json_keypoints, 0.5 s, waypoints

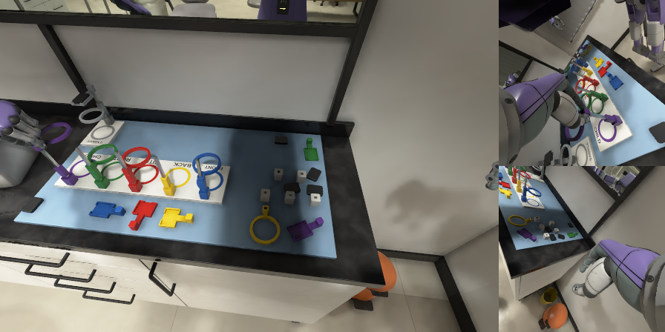R 345 -372 204, 0 0 -100, 84 54 0, 17, tips 15 24 124, 15 69 125, 7 44 74, -10 40 66. L 413 499 160, 34 -5 -94, -1 100 -6, 4, tips 15 -33 124, 16 -57 125, 6 -45 63, -10 -43 56. Base. Head 6 49. Camera 105 8 497, 65 7 -75, 10 -99 0
{"right": {"points": [345.3, -372.3, 323.6, 329.9, -381.8, 203.6, 361.0, -361.9, 203.7], "thumb": [14.8, 24.4, 124.3], "index": [15.3, 69.2, 125.4], "middle": [6.5, 43.5, 74.1], "ring": [-9.9, 40.2, 65.9]}, "left": {"points": [372.4, 504.8, 272.8, 412.9, 510.2, 159.3, 413.2, 486.8, 160.7], "thumb": [15.2, -32.7, 124.0], "index": [16.3, -57.1, 125.5], "middle": [6.5, -45.4, 62.5], "ring": [-10.1, -43.2, 55.7]}, "base": [0.0, 0.0, 0.000], "head": [0.104, 0.853]}

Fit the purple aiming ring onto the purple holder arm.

{"right": {"points": [345.3, -372.4, 323.7, 330.0, -382.0, 203.6, 361.0, -362.0, 203.7], "index": [15.2, 69.0, 125.4], "middle": [6.5, 43.6, 74.3], "ring": [-9.9, 40.2, 66.0]}, "left": {"points": [338.3, 502.8, 226.7, 412.9, 508.1, 132.4, 413.1, 488.2, 133.6], "thumb": [17.9, -48.9, 118.9], "index": [18.9, -40.8, 119.2], "middle": [6.5, -45.3, 62.4]}, "head": [0.102, 0.850]}
